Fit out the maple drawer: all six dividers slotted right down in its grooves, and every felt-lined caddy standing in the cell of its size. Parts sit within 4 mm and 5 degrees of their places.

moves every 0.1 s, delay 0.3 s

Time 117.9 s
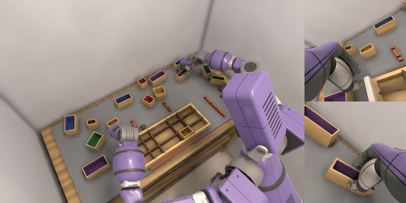C554 R555753497500600500434500575028t514528625i524571625m503572624r490540566e627687432 L462728360501600500569499428014t514472624i521444625m504443626r490460566e491686268

R481469452500503500500
R476484439499503500500e506479496
R474493437499503500500e498487497
R474500437499503500500e489488496
R474501437499503500500
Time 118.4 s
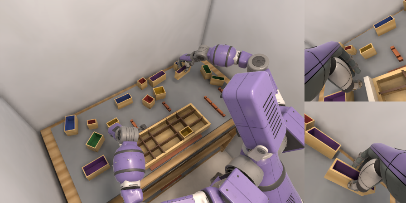C554 R549737482500600500437500577028t514528625i524571625m503572624r490540566e631673430 L462728360501600500569499428014t514472624i521444625m504443626r490460566e491686268

R473502434499504500500
R473501435499504500500
R473501435499503500500e467489489
R474502437499503500500e463489486
R474502436499503500500e459489482
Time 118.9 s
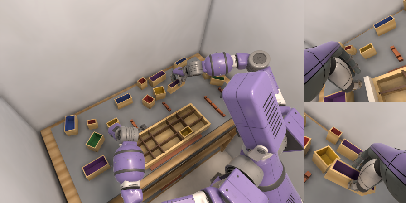C554 R535736450500600499441500581028t514528625i524571625m503572624r490540566e622668428 L462728360501600500569499428014t514472624i521444625m504443626r490460566e491686268

R474501436499504500500
R473501435
R474503437499503500500e456498473
R476504441499503500500
R479506448500503500500
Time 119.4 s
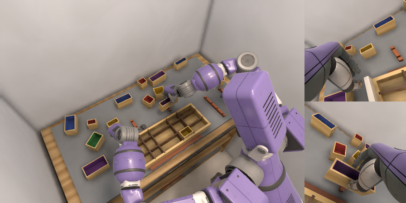C554 R522737417499600498446501584028t514528625i524571625m503572624r490540566e601664419 L462728360501600500569499428014t514472624i521444625m504443626r490460566e491686268

R485509464500502500500
R491510479
R496506491
hold
R500500500
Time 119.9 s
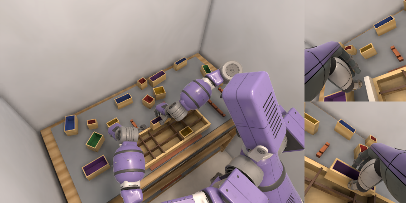C554 R511740392500600498450501587028t514528625i524571625m503572624r490540566e584666407 L462728360501600500569499428014t514472624i521444625m504443626r490460566e491686268

hold
R500501501499500500500
R499502503495500498500
R497503504491499496500
R498504504492499497500e502504504
R499505502e500502501
